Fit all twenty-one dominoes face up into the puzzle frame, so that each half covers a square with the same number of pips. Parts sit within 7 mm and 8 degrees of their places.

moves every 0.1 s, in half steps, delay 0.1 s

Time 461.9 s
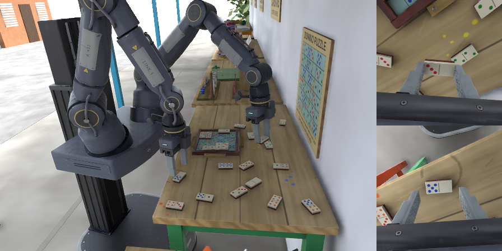C524 R484621434500600500548500588061e450492431 L553617472506600493580499560046e510509522

L404500587500552503500
L403500589502552501500
L404500587502552501500
L407500584502550501500
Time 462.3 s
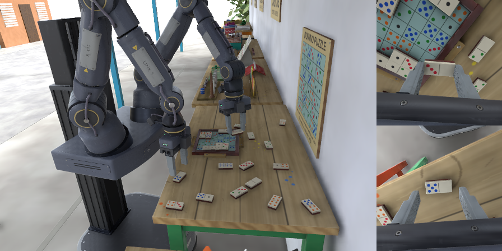C524 R484621435500600500548500588061e450492431 L533617491503600491597499525046e503500538

L411506582502548501500
L418512573500544500500
L434514560500534500500
L447514547502526501500
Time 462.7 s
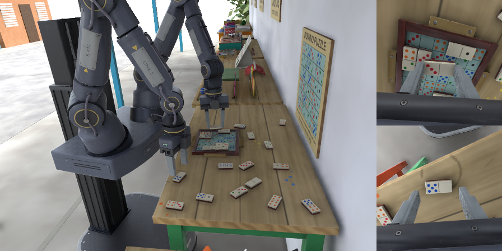C524 R484621435500600500548500588061e450492431 L518619505500600491600499496046e497496548

L464512532502518501500
L479508519500512500500
L491504508
hold
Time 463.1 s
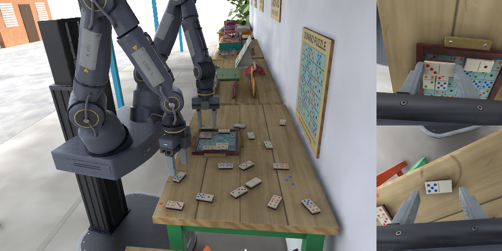C524 R484621435500600500548500588061e450492431 L511622511499600491599499484046e495495551

hold
hold
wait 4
R497510500 L498502499
R497522500 L498508499
